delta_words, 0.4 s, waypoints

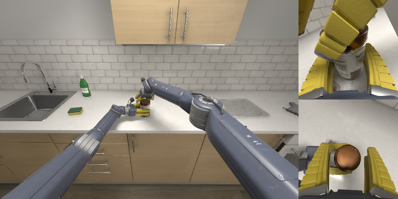R -37 457 782, -19 74 64, 96 0 29, 93. L -21 541 772, 90 18 40, 40 0 -91, 74. Camera 599, 0 51 86, 100 0 0

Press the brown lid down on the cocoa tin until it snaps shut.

R right 2 up 14 near 5 tipaway 2 tipleft 1 close 45 L right 0 tipaway 0 close 10
